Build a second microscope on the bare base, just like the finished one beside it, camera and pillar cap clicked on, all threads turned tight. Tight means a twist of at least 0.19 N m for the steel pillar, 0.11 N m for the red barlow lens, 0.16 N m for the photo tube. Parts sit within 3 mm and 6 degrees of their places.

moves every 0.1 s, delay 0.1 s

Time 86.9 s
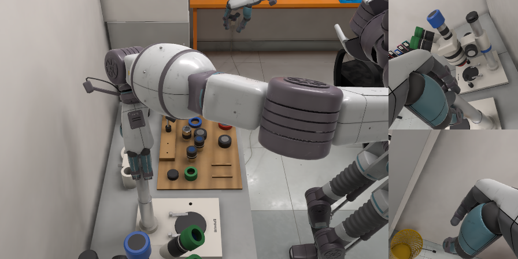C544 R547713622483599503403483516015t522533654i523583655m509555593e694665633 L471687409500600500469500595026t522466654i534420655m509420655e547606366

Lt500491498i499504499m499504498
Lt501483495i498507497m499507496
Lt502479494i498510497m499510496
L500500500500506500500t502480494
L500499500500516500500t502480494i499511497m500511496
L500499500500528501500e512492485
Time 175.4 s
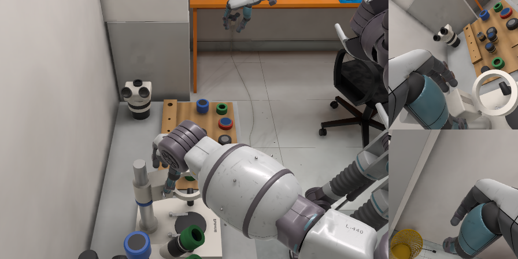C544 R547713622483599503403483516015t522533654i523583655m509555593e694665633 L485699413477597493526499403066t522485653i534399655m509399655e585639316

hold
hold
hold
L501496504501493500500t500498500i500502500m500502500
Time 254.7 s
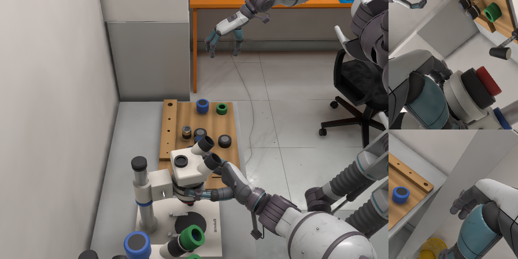C544 R534723582494600496402493479069t521515653i533604655m509604654e659656644 L503708417401489503497499400082t521492653i533391655m509390654e612659305

R478509442499484498500t500508500i500489500m500489500
R477507441499485498500t500499500i500499500m500499500
R476506442500486498500t500504500i500497500m500498500e428488497
R475505442500487499500t500499500i500498500m500498500e426485491
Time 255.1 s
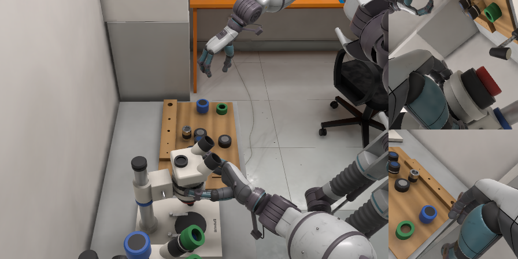C544 R525727558498600495409496458053t521522653i533595655m509595654e630651645 L503708417401490503497500400082t521492653i533391655m509390654e612659305

R474503442501487500500t500499500i500499500m500499500
R475505443501488500500t500503500i500497500m500497500
R474505443501489500500t500501500i500498500m500499500
R472505444502489500500t500502500i500498500
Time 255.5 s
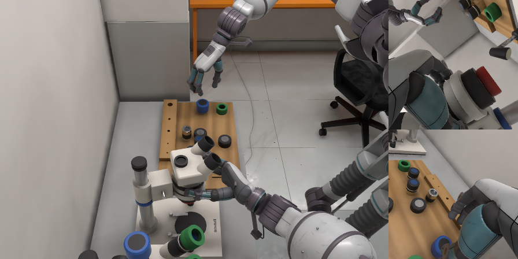C544 R514729534500600496418498442049t521523653i533593655m509593654e600646637 L503708417401489503497500400082t521492653i533391655m509390654e612659305

R471507444502489500500t500506499i500497499m500497499e431491466
R471509446502490500500t500501500i500499500m500499500e436492463
R475512455501493501500e449497467
R480514466501496501500i500501500
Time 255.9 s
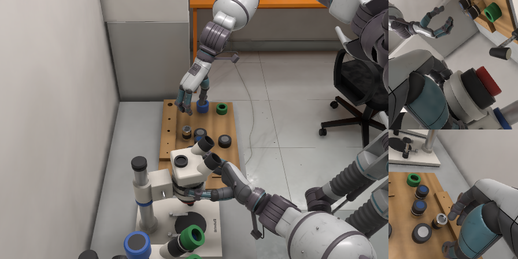C544 R502732511502600500428501431044t521527653i533590654m509591654e573643622 L503708417401490503497500400082t521492653i533391655m509390654e612658305

R489517481i500501500
R494516493t500499500
R499511500
hold
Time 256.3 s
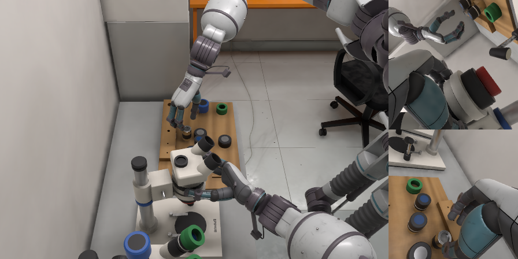C544 R498739504501600501429501429046t521525653i533591654m509591654e567646617 L503708417401490503497500400082t520492653i533391655m509390654e612659305

hold
hold
R500507501
R500514501
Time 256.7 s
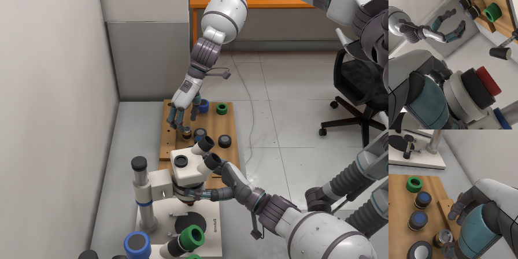C544 R498739504501600500429501429046t521525653i533591655m509591654e567646617 L503708417401490503497500400082t521492653i533391655m509390654e612658305

R500520501
R500519500
R500516500500500501500
R500512500
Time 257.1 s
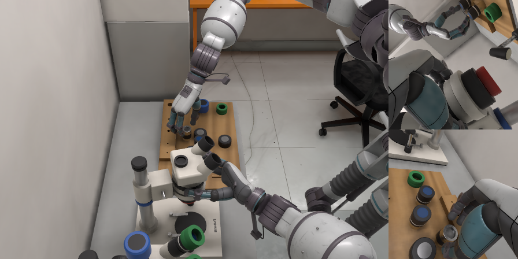C544 R498747504501600500429501429046t521525653i533591655m509591654e566650617 L503708417401490503497500400082t521492653i533391655m509390654e612659305

R500507500
hold
hold
hold
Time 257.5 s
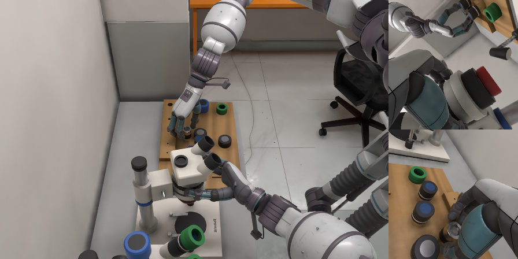C544 R498749504500600500429500429046t521525653i533591655m509591654e566652616 L503708417401489503497500400082t521492653i533391655m509390654e612659305

Rt500504500i500497500m500497500
Rt500505500i500495500m500495500
Rt500505500
Rt500504500i500495500m500495500
Rt500504500i500495500m500495500
Rt500504500i500495500m500495500
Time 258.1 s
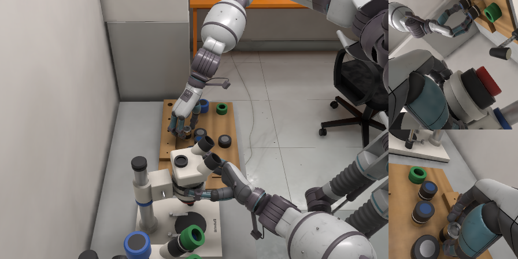C544 R498749504500600500429500429035t521530653i533585655m509585654e566652617 L503708417401489503497500400082t521492653i533391655m509390654e612659305

Rt500504500i500495500m500495500
Rt500505500i500495500m500495500
Rt500499500i500501500m500499500
Rt501506498i500498499m500498499
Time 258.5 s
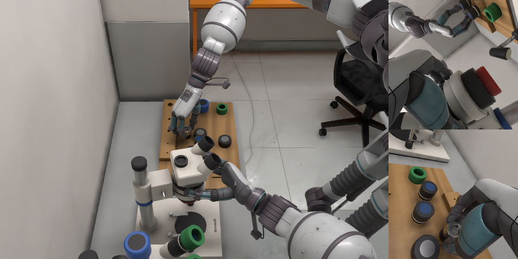C544 R498749504500600500429500429028t521532654i534581655m509580655e566652617 L503708417401489503497500400082t521492653i533391655m509390654e612659305

Rt501513497i499495498m500496498
Rt502518495i499492498m500493497
Rt501516496i499492498
Ri499491498m499492497
